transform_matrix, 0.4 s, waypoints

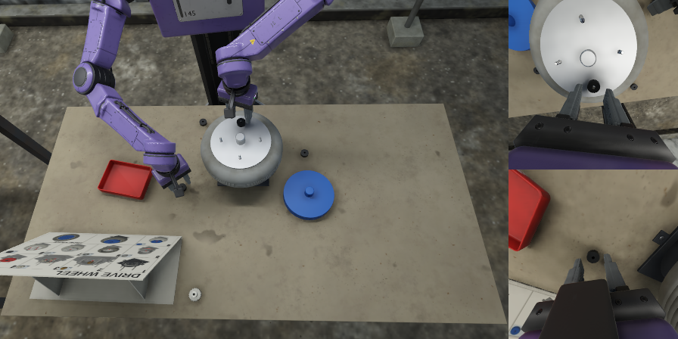R 567 -158 43, 0 0 -100, -51 86 0, 40. L 440 58 199, 0 0 -100, -45 -89 0, 41. Base. Camera 968 67 957, -42 1 -91, 11 99 -3
right matrix: -0.861 -0.509 0.004 0.567 -0.509 0.861 0.001 -0.158 -0.004 -0.001 -1.000 0.043; gripper: 0.040
left matrix: 0.894 -0.449 0.002 0.440 -0.449 -0.894 -0.002 0.058 0.003 0.001 -1.000 0.199; gripper: 0.041
base: 0.000 0.000 0.000

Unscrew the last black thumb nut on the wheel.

right matrix: -0.942 -0.335 0.004 0.578 -0.335 0.942 0.001 -0.169 -0.004 -0.001 -1.000 0.089; gripper: 0.050
left matrix: 0.890 -0.457 0.004 0.440 -0.457 -0.890 -0.006 0.057 0.006 0.004 -1.000 0.167
